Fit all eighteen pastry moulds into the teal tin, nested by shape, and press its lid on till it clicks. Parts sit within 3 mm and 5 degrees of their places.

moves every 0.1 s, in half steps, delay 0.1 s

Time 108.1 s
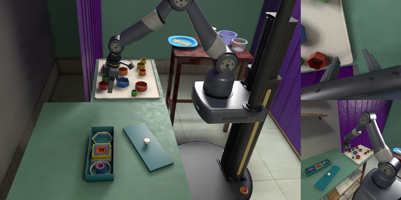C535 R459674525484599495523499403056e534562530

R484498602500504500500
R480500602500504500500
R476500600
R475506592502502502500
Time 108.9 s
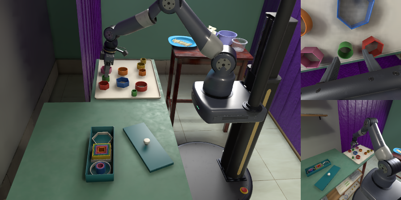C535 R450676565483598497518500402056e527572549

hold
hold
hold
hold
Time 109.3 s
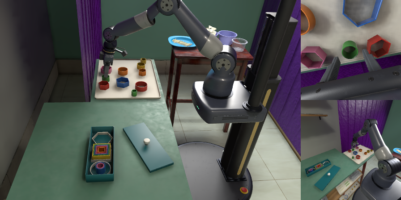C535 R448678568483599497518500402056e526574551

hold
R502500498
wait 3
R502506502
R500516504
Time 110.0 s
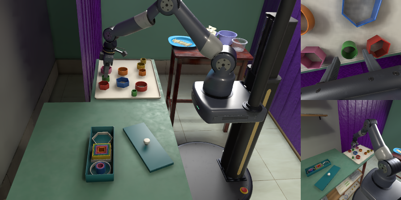C535 R448678567483599497518500402056e526574551

R500522502
R502524500500500502500
R502520500
R502512500
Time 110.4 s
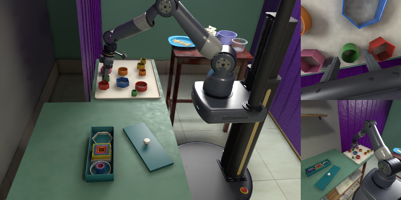C535 R448683568483598497518500402056e525576551

hold
hold
R502498500500500500475
hold
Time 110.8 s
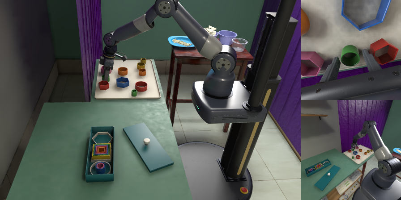C535 R448685568482598497518500402056e524577551

hold
hold
R502496500
R502486500
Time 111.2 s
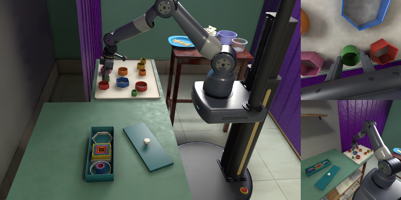C535 R448685568483598497518500402041e524577551

R502470500
R504448496
R507432485
R519440456
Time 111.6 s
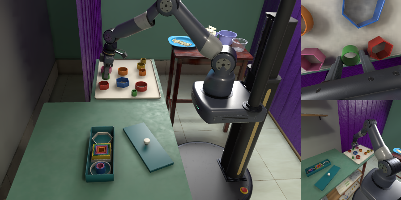C535 R448678567482598497518500402041e526574551

R528460427
R529480409
R528492403500502500500
R526498398
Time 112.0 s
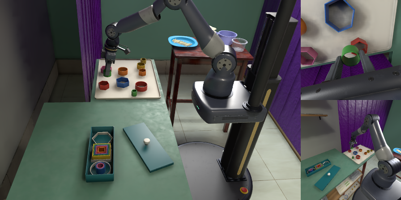C535 R453669553482598497518500402041e533565543

R524498396
R520498396498500500500
R518498396
R516498394
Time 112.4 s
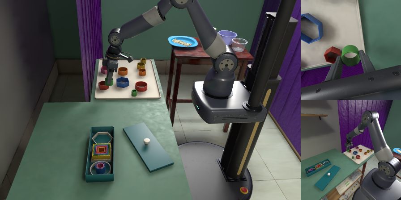C535 R459669531482598497517500401041e536561532

R516498396500502500500
R514498395
R512500395498502500500
R510500395
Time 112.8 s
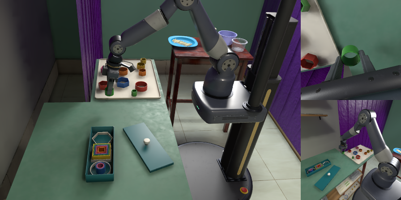C535 R462669507482598498516501401041e538560521

R510498395498502500500
R510498397
R508498397
R508498395500502500500
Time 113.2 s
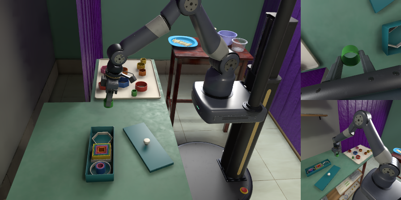C535 R464669487482598498514500401041e538562510

R508498395
R506500395498502502500
R506500395
R506498395
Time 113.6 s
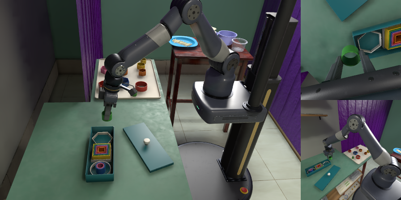C535 R466669460482598498513500401041e538567498

R504498397500502500500
R504502397
R504504397
R504508399
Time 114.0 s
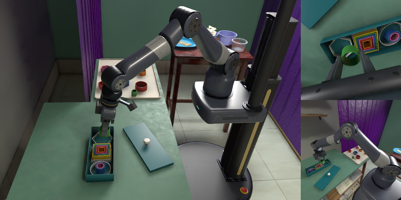C535 R467669437482598499512501401041e537577485

R502512400498502500500
R501516412
R502516428
R502512450
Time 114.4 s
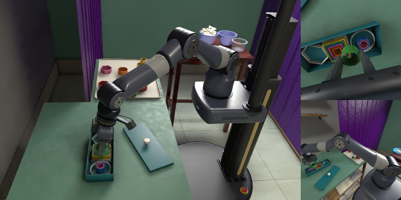C535 R467672415483598499511501401041e536592473

R502508472
R501504488
hold
hold
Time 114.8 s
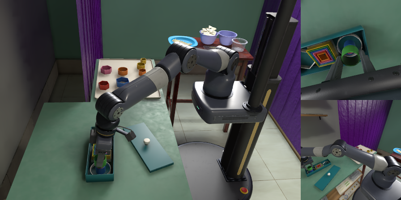C535 R468675407482598498511500401041e535602468

hold
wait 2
R502496506
hold
hold
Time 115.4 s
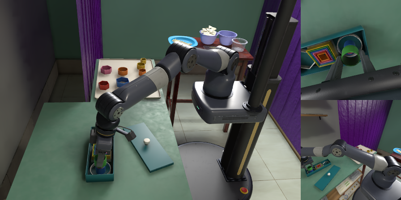C535 R468675407482598498511500401041e535601469

hold
R500500502
R500504502
R500508502
R500508502
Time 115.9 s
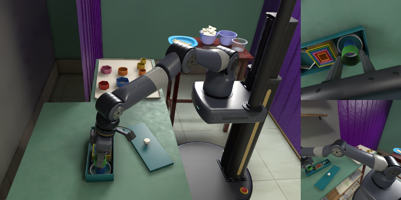C535 R467675407482598498511500401041e535602469

R500508504
R502508504
R502508502
R502508502
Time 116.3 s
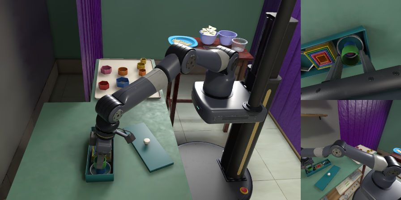C535 R467678408482598498511500401041e535602469

R502508502
R502506502
R502506502
R502508502
